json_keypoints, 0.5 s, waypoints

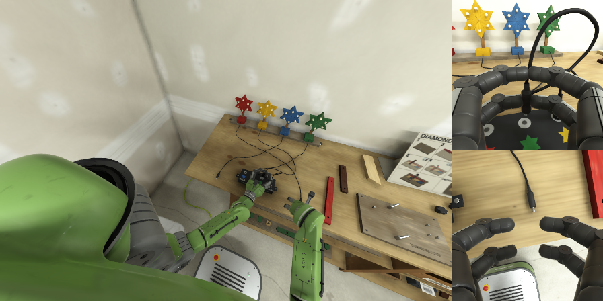R 454 -204 71, 52 -14 -84, -18 -98 6, 26, tips 18 -21 131, 18 21 130, -18 21 130, -18 -21 131. L 567 -8 94, 97 -24 3, -24 -97 0, 0, tips 19 6 131, 18 -6 131, -18 -12 129, -18 10 129. Base. Camera 101 29 804, 58 24 -78, 38 -92 0
{"right": {"points": [391.7, -186.6, 172.1, 457.8, -181.3, 69.5, 449.6, -226.3, 72.1], "thumb": [18.4, -21.0, 130.6], "index": [18.4, 20.8, 130.4], "middle": [-18.4, 20.9, 130.3], "ring": [-18.4, -21.2, 130.7]}, "left": {"points": [450.1, 20.8, 91.4, 564.1, -17.6, 94.4, 568.9, 1.8, 94.5], "thumb": [19.0, 6.4, 130.8], "index": [18.4, -5.6, 131.3], "middle": [-18.4, -11.8, 129.1], "ring": [-18.4, 9.9, 129.1]}, "base": [0.0, 0.0, 0.000]}

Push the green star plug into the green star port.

{"right": {"points": [391.7, -186.5, 172.1, 457.9, -181.2, 69.5, 449.6, -226.4, 72.1], "thumb": [18.4, -21.6, 130.5], "index": [18.4, 20.7, 130.4], "middle": [-18.4, 21.4, 130.0], "ring": [-18.4, -22.0, 130.5]}, "left": {"points": [452.4, 22.2, 82.7, 566.5, -16.2, 85.6, 571.3, 3.2, 85.7], "thumb": [18.7, -11.6, 116.7], "index": [18.4, 20.7, 108.8], "middle": [-18.4, 14.0, 111.1], "ring": [-18.4, -14.5, 110.8]}, "base": [0.0, 0.1, 0.000]}
